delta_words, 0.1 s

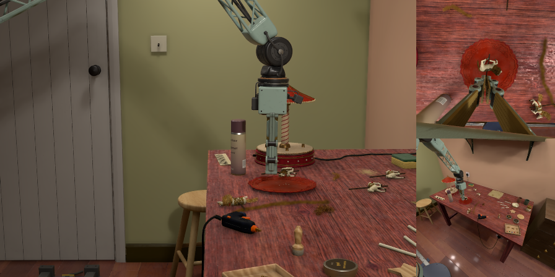R 184 400 1770, -1 100 -1, -12 -1 -99, 1. Camera 457, 0 17 98, 100 1 0

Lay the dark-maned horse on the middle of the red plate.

R right 1 down 22 near 1 tipaway 1 close 1
